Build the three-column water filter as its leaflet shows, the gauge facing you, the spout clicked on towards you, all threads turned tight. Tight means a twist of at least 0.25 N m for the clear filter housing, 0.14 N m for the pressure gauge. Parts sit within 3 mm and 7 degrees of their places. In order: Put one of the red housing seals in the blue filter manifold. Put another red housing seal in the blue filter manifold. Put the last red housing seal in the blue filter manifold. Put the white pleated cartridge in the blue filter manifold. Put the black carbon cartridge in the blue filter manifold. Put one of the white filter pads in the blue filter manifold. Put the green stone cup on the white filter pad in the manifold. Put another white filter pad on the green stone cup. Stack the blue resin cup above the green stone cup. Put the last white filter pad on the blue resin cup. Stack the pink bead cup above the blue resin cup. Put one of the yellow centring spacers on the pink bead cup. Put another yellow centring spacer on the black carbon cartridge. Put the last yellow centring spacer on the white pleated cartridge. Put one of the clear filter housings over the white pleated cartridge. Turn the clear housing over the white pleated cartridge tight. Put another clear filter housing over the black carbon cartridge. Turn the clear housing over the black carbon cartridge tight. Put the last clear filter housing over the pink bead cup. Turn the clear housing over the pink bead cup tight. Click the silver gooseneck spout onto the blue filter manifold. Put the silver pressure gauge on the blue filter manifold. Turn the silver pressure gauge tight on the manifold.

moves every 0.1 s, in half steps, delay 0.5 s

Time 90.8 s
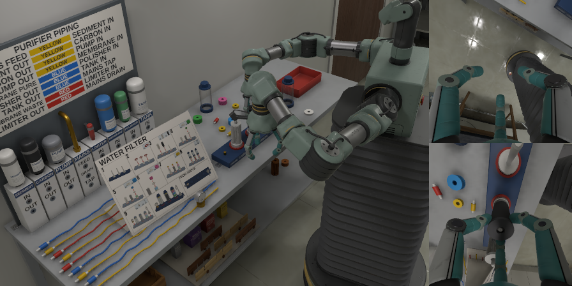C537 R524768659499600501546501411036t500474646i523513646m478512645e587711693 L524723538500600500478499597069t500543647i537479647m463479647e560689482

Rt500503499i497498499m503498499
Rt500499500i501500500m499500500
Rt500498500i502501500m498501500
Rt500497500i503502500m497502500
Rt500496500i504502500m497502500
Rt500492500i506504500m493505500
Rm494504501
Ri504503501
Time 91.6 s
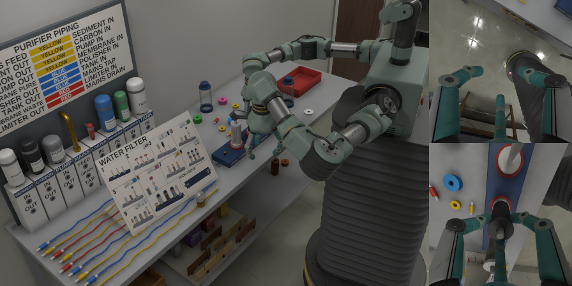C537 R524770659499600501546501411040t500472646i525514646m476513646e587713693 L524723538500600500478499597069t500543647i537479647m463479647e560689482

hold
R503496500t500499500m499501500
hold
R503492500
R503478500
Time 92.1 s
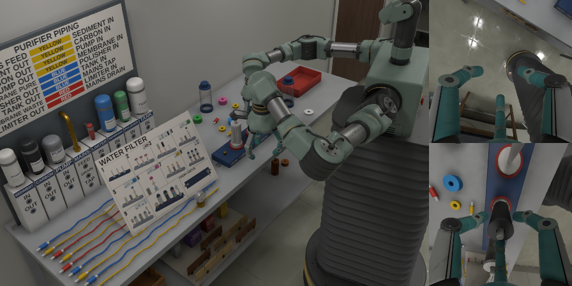C537 R525770659499600501546501411054t500465646i530517646m470517646e587713693 L524723538500600500478499597069t500543647i537479647m463479647e560689482

R504462501e494482495
R509442505500502500500e499472502
R516432512500504500500
R534432524500512500500
R554440539500520500500
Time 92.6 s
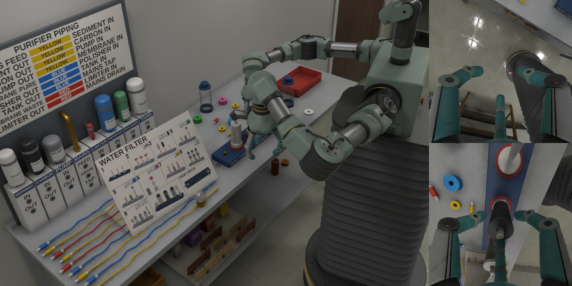C537 R524769659499600501546501411057t500463646i532519647m468518646e587713693 L524723538500600500478499597069t500543647i537479647m463479647e560689482

R575454554500534500500
R587464562498544499500
R594470568498550499500
R593472567498550499500
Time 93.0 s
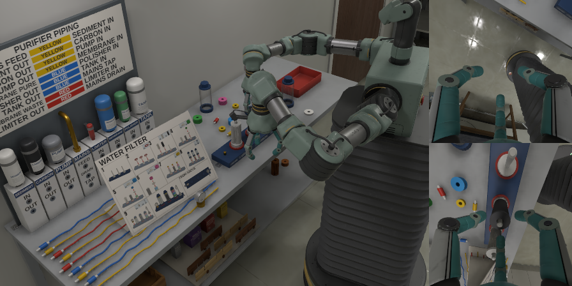C537 R527758661499600501544502410058t500463646i532519647m468519646e588706696 L524723538500600501478499597069t500543647i537479647m463479647e560689482

R585478560500544500500
R573488550500534500500
R552502534500520497500
R533512523500510497500
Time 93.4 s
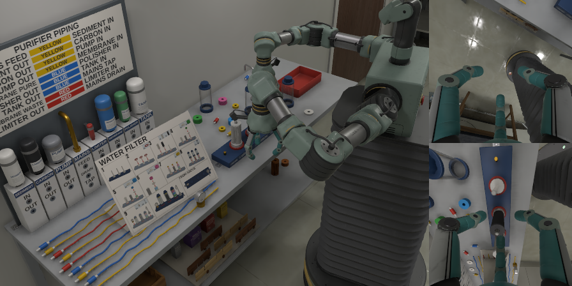C537 R541751671499600501520501402058t500463646i532519647m468519646e599704710 L524723538500600500478499597069t500543647i537479647m463479647e560689482

hold
R506504505500502500500
hold
hold
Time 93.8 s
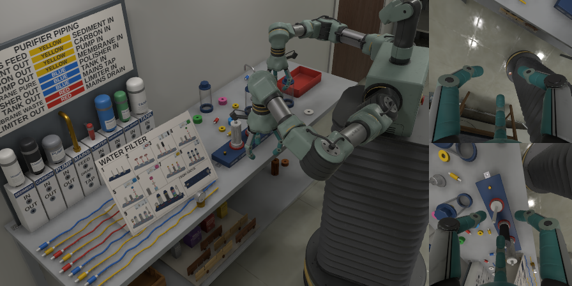C537 R553748680499600501499501400058t500463646i532519647m468519646e608704719 L524723538500600501478499597069t500543647i537479647m463479647e560689482

hold
B501500502
B504500509
B507500518
R500500500 B512500528
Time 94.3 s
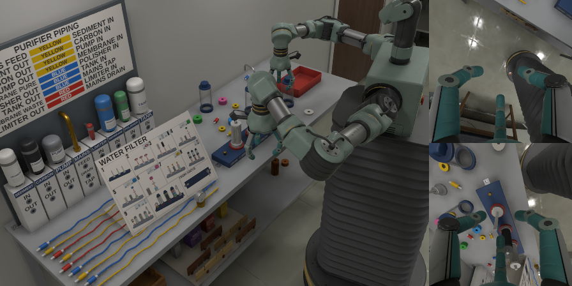C537 R556750682500600501495501400058t500463646i532519647m468519646e612706722 L524723538500600500478499597069t500543647i537479647m463479647e560689482

B516500537
B520500546
B522500554
B526500562
B528501568
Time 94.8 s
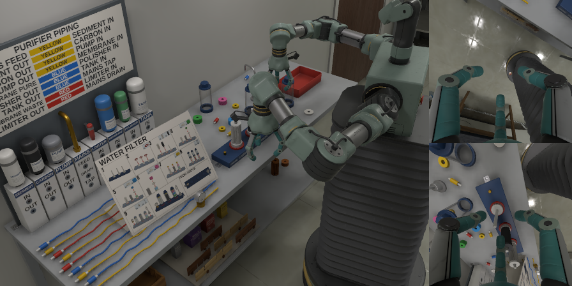C537 R551750680500600501499501400058t500463646i532519647m468519646e603706721 L525723535500600500474499597069t500543647i537479647m463479647e562689479

B531501573
B533501578
B534501581
B534502583
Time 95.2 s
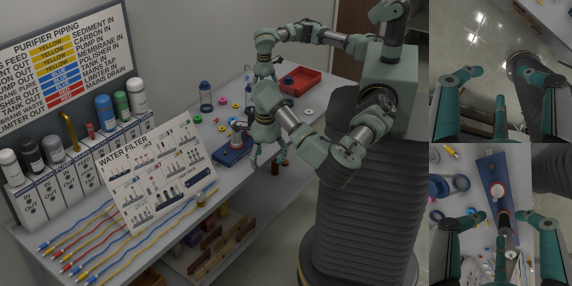C537 R532750669500600501513501401058t500463646i532519647m468519646e576706716 L527723521500600500461500592069t500543647i537479647m463479647e573689471

B535501584
B535501584
B535501582
B533502579
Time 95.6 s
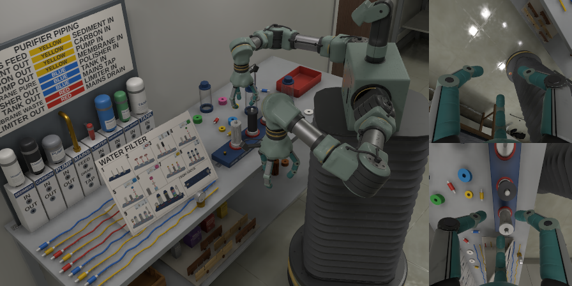C537 R507750646499600501534501406058t500463646i532519647m468519646e539706702 L534723501499600500442499581069t500543647i537479647m463479647e590689462

B532501576
B530501571
B527500565
B524501558
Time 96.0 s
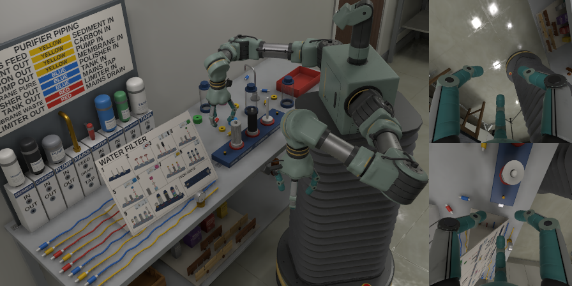C537 R485750615499600501556501417058t500463646i532519647m468519646e502706677 L547723481499600500424499565069t500543647i537479647m463479647e611689457

B521500550
B518500542
B514500533
B510500523
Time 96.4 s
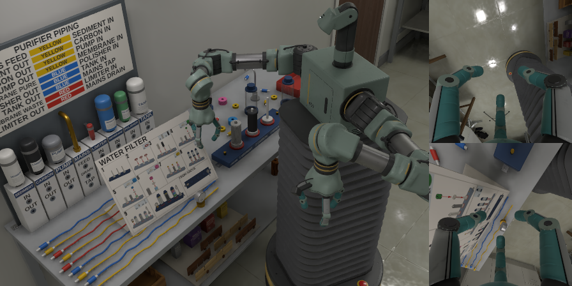C537 R474750588499600501571501430058t500463646i532519647m468519646e482706656 L560723468499600500413499549069t500543647i537479647m463479647e625689456

B505500513
hold
hold
hold
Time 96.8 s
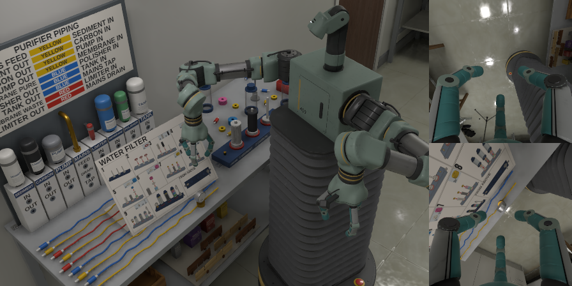C537 R469750565499600501581501441058t500463646i532519647m468519646e467706634 L572723459499600500406499535069t500543647i537479647m463479647e639689458

hold
hold
R497478506
R492456513500502500500
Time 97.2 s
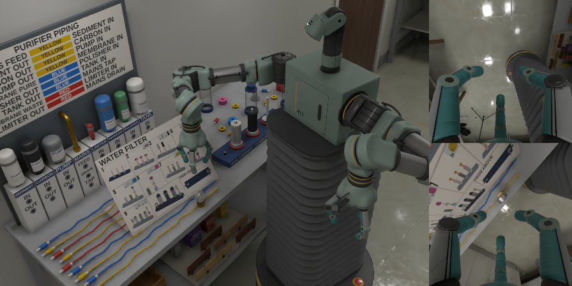C537 R468750558499600501584501445058t500463646i532519647m468519646e463706626 L576723457499600500405499530069t500543647i537479647m463479647e643689459

R476432530500508500500
R461424550500516500500
R441426569500526500500
R429436581498534500500
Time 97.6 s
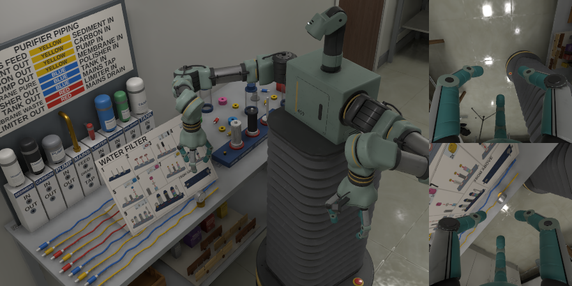C537 R468750558499600501584501445058t500463646i532519647m468519646e463705626 L576723457499600500405500531069t500543647i537479647m463479647e642689459

R422448588498540500500
R421454590500546500500
R419458591500550500500
R419460591500552500500
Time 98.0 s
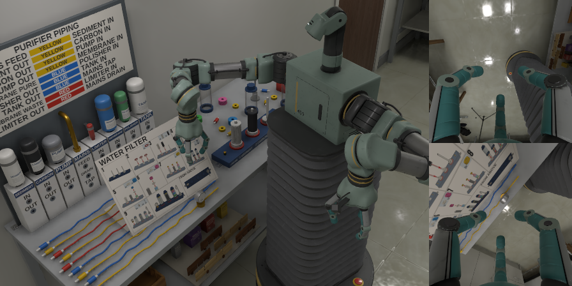C537 R463738564499600501580501440058t500463646i532519647m468519646e463696633 L576723457499600500405499531069t500543647i537479647m463479647e642689459

R418466593500554500500
R418472593500556500500
R416490595500556500500
R418508593500552500500
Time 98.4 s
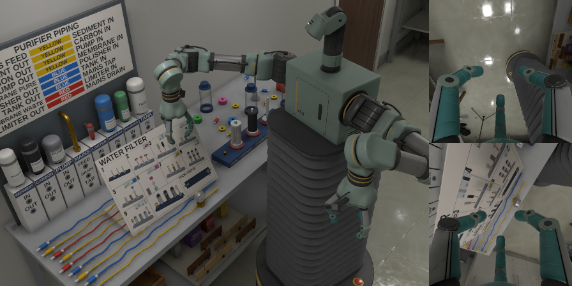C537 R451730577499600500565501424058t500463646i532519647m468519646e463692643 L576723457499600500405499531069t500543647i537479647m463479647e642689459

R423538588500546500500
R431562579500538502500
R442586565500530502500
R452600554502522502500
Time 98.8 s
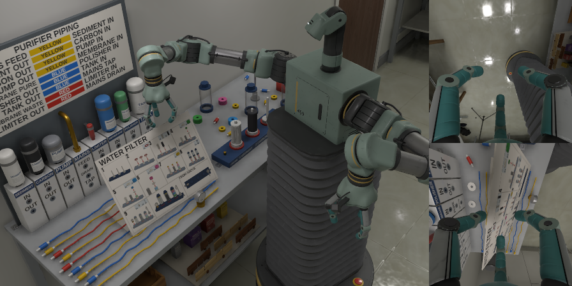C537 R434724595500600500531500405058t500463646i532519647m468519646e466687655 L576723457499600500405499531069t500543647i537479647m463479647e642689459

R464610540502516500500
R474616534500512502500
R481620525500508502500
R486622520500506502500
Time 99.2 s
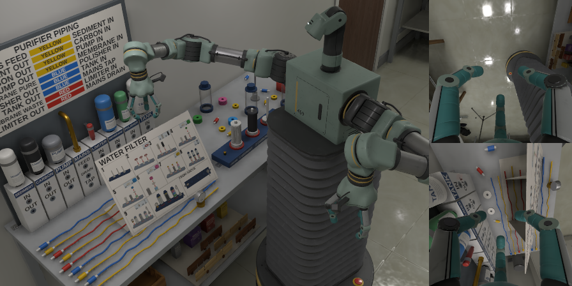C537 R420731611500600500504500400058t500463646i532519647m468519646e466693661 L576723457499600500405499531069t500543647i537479647m463479647e642689459

R489620514
R494618511
R497608508
R499594504500502500500
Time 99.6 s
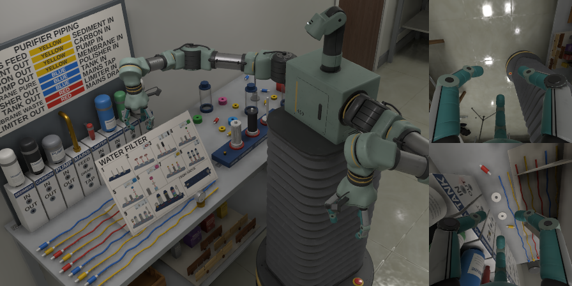C537 R413752618500600500493500400058t500463646i532519647m468519646e467705663 L576723457499600500405500531069t500543647i537479647m463479647e642689459

R502574502
R502558502
R502534500
hold
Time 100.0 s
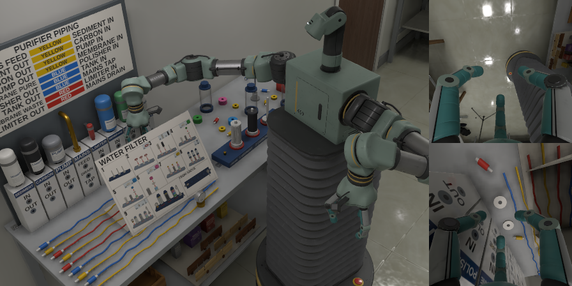C537 R410775621500600500491500400058t500463646i532519647m468519646e467717663 L576723458499600500405499531069t500543647i537479647m463479647e642689459

hold
hold
hold
hold
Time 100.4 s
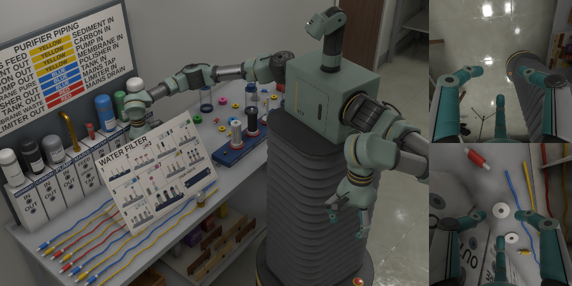C537 R410788621501600500490500400058t500463646i532519647m468519646e468723661 L576723458499600500405500531069t500543647i537479647m463479647e642689459

hold
hold
hold
R502498498
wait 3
R506514503498500502500
R508532503
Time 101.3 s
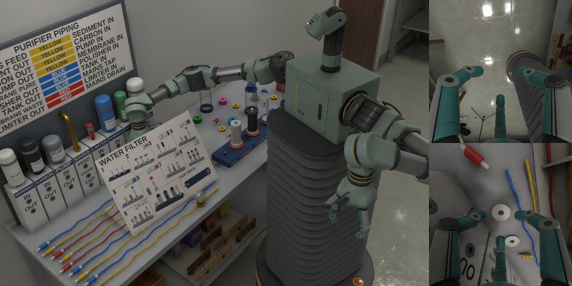C537 R410789621500600500490500400058t500463646i532519647m468519646e468723661 L576723458499600500405500531069t500543647i537479647m463479647e642689459

R508548503
R504548501
R502538500
R502524500
R502510500
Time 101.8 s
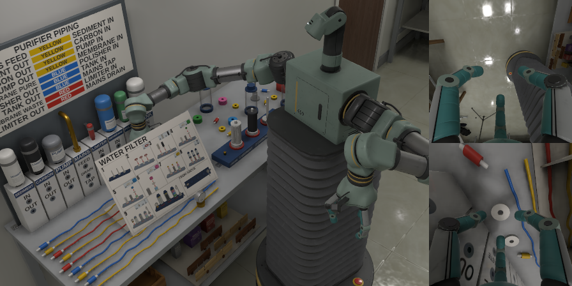C537 R411791621500600500490500400058t500463646i532519647m468519646e469725661 L576723457499600500405500531069t500543647i537479647m463479647e642689459

hold
hold
hold
R502502502
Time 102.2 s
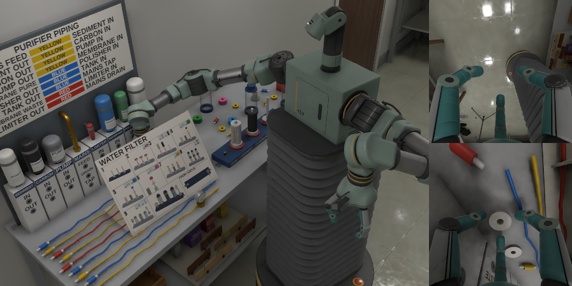C537 R411799621500600500490500400058t500463646i532519647m468519646e469729660 L576723458499600500405500531069t500543647i537479647m463479647e642689459

R502504502i501501500
Rm499500500
hold
R502506502i501501501
Rt500499501m499500501
hold
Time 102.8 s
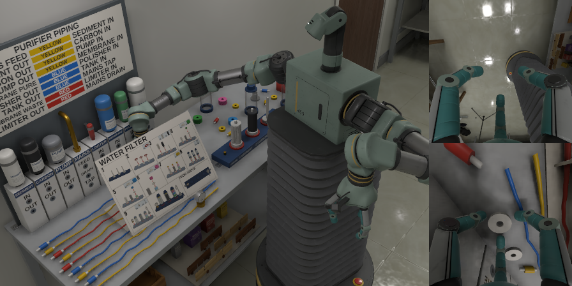C537 R411800621500600499490499400057t500463646i532518646m468518646e469729659 L576723457499600500405499531069t500543647i537479647m463479647e642689459

Ri502502501
hold
Rt500504500i497499500m503498500
Rt500512500i490495500m510494500
hold
Rt500511500i490494500m509494500
Rt500503499i497498499m504498499
Rt500505498i494496498m507496497
R504504503i494497497
R504486503
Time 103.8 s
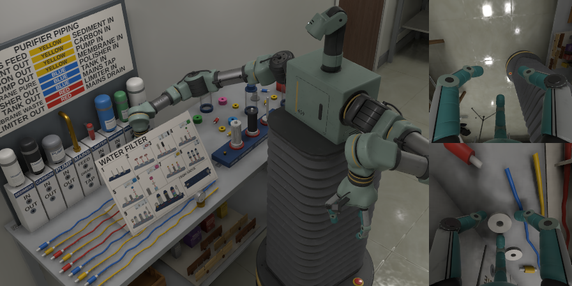C537 R411800621499600500490499400047t500469647i528516646m473516647e469729659 L576723457499600500405499531069t500543647i537479647m463479647e642689459

R508462503500498500500
R511424506
R521398508500496500500
R531382510500492500500
R539378511500488500500
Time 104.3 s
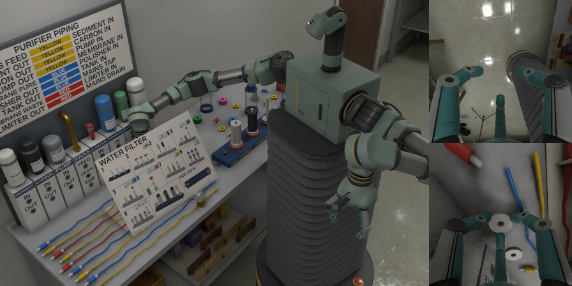C537 R411800621499600500490500400039t500473646i524514646m477514646e469729659 L576723457499600500405499531069t500543647i537479647m463479647e642689459

R545380512500484500500
R550382515500480498500
R552382515500478498500
R554382516500476498500
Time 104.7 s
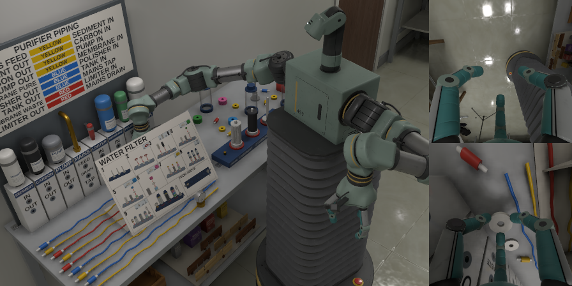C537 R412789621499600500492500400039t500472646i524514646m477514646e469724664 L576723458500600500405500531069t500543647i537479647m463479647e642689459

R554382516500476498500
R554384516500476498500
R552392515500478498500
R549404513500482498500
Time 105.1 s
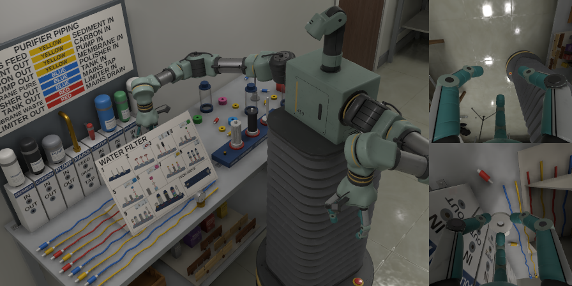C537 R421765623499600500503500400039t500473646i524514646m477514646e471710675 L576723458499600500405500531069t500543647i537479647m463479647e642689459

R539430511498488498500
R529456507500492498500
R517480505
R508492503500498500500
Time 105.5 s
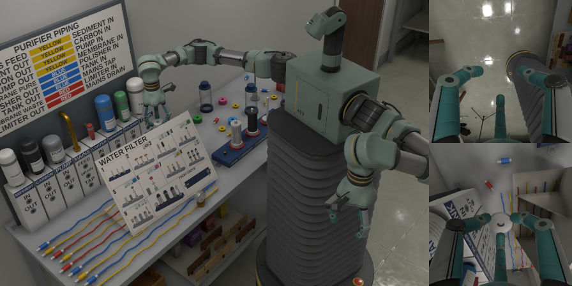C537 R431744626499600500518500402039t500473646i524514646m477514646e474700681 L576723458500600500405500531069t500543647i537479647m463479647e642689459

R504496503
hold
hold
R502498500 B501501498
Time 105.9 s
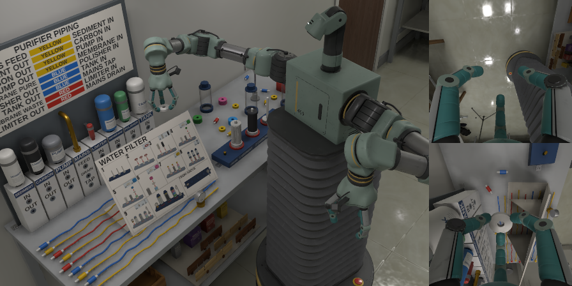C537 R437733628500600500525500403039t500473646i524514646m477514646e476695683 L576723458499600500405500531069t500543647i537479647m463479647e642689459

B502502493
B504504485
B506507477
B509510468
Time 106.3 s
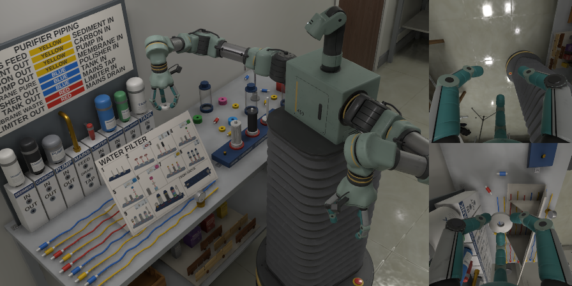C537 R438732628500600499525499403039t500473646i524514646m477514646e476695683 L576723458500600500405500531069t500543647i537479647m463479647e642689459

B511512460
B513513453
B515515447
B517517440
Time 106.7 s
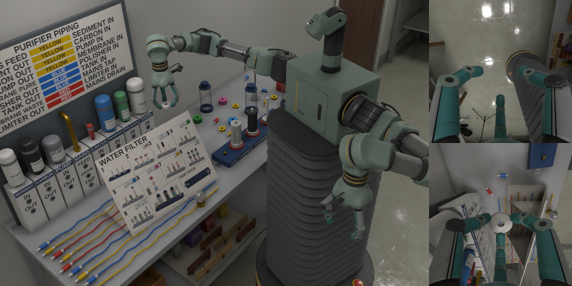C537 R439732632500600499522499402039t500473646i524514646m477514646e479695685 L570723456499600500406500534069t500543647i537479647m463479647e636689455

B518519434
B519520429
B521521425
B523522421
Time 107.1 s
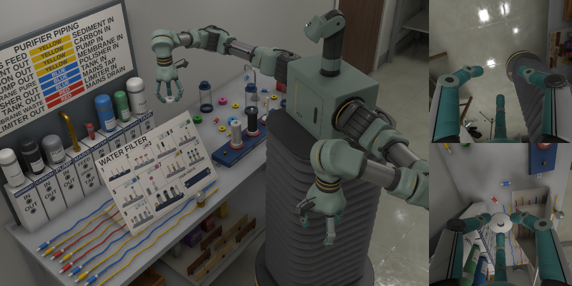C537 R443732644500600499508499400039t500473646i524514646m477514646e490695692 L550723453499600500411500546069t500543647i537479647m463479647e615689442

B524523418
B524523415
B524523414
B524524414
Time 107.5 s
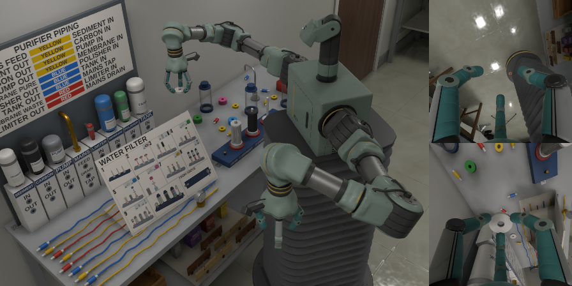C537 R452732660500600499491499400039t500473646i524514646m477514646e504695698 L523723452500600500421500561069t500543647i537479647m463479647e591689432

Rm505496498 B524524415
B524523415
B524523417
B523523420
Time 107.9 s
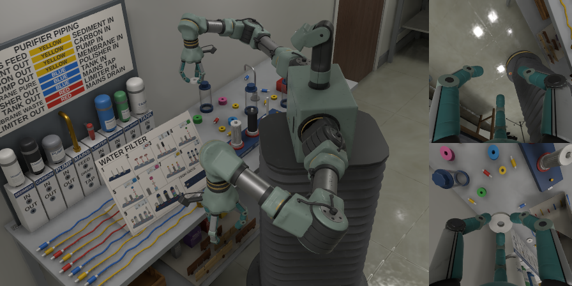C537 R470732680500600500464500407039t500473646i524514646m477514646e533695703 L482723461500600500441500580069t500543647i537479647m463479647e537689424

B522521424
B520520428
B518519433
B517517439
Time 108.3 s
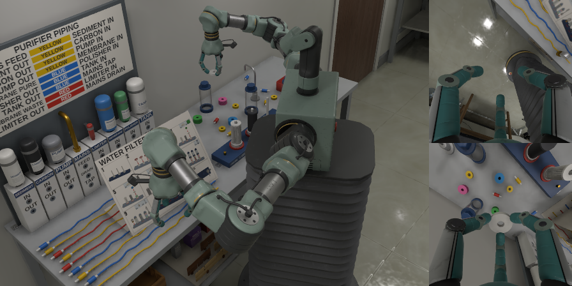C537 R491732694499600500442499418039t500472646i524514646m476513646e558695700 L449723479500600500462499593069t500543647i537479647m463479647e492689429

B516515445
B513514452
B511512459
B509510467
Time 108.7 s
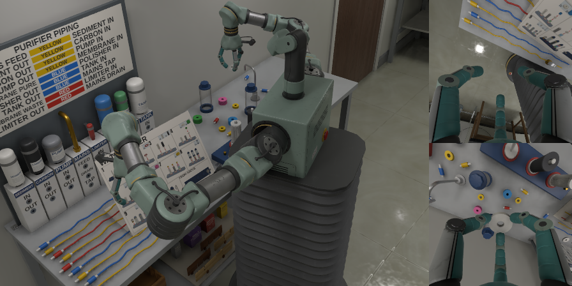C537 R511732701499600500426499433039t500472646i524514646m476513646e578695693 L424723500500600500483500599069t500543647i537479647m463479647e456689442

B507507475
B505505483
B502503491
hold
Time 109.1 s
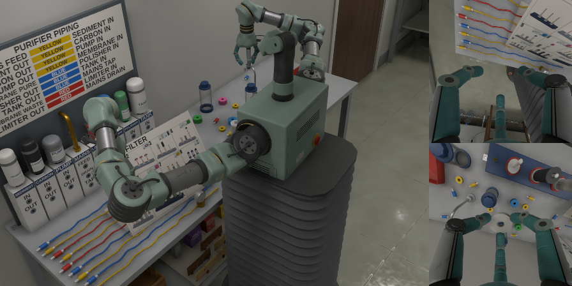C537 R524732704499600500418499443039t500472646i524514646m476513646e588695687 L411723516500600500496500600069t500543647i537479647m463479647e438689452

hold
hold
hold
hold
